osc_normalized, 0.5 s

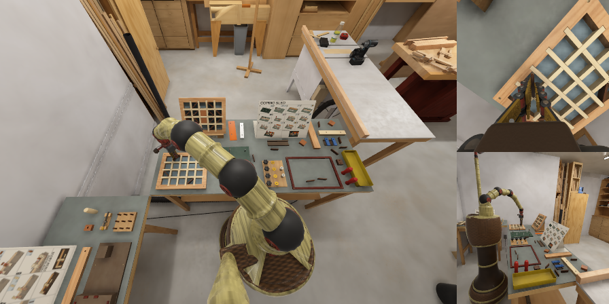R 633 440 918, -1 -1 -100, -83 -55 2, 7. Base. Camera 46 184 1890, 48 -11 -87, -22 -98 1

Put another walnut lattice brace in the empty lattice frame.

[0.000, -0.003, -0.092, 0.000, 0.000, 0.000, 0.99, 0.000, 0.000, 0.000]
